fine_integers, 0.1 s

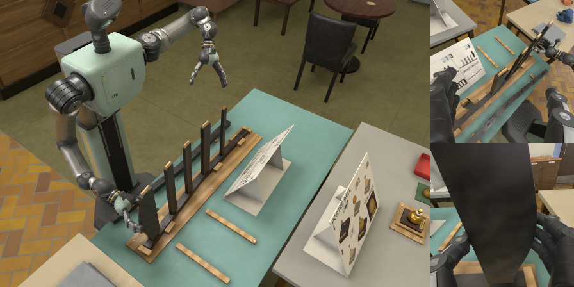R 507 -306 204, 97 9 -22, 9 -100 -1, 85, tips 0 -52 145, 23 50 147, 0 51 147, -23 48 147. L 422 233 526, 42 -60 -68, -74 -66 13, 126, tips 0 76 145, 23 -74 147, 0 -74 147, -23 -74 147. Base. Camera 1113 -755 1375, -38 59 -71, 82 57 3
50691,-30638,20402,-24072,-1017,-19171,8516,0,-5227,14511,2303,5015,14660,0,5059,14696,-2303,4839,14704,42232,23337,52646,23449,-9684,9427,12610,0,7575,14485,2303,-7409,14652,0,-7410,14652,-2303,-7410,14652,0,0,0

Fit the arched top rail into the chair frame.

50581,-30655,19951,-24023,-989,-19195,7023,0,-1742,13987,2303,2976,14504,0,3012,14607,-2303,2996,14608,42226,23334,52650,23443,-9679,9433,12610,0,7576,14485,2303,-7410,14652,0,-7410,14652,-2303,-7410,14652,5,-2,-5
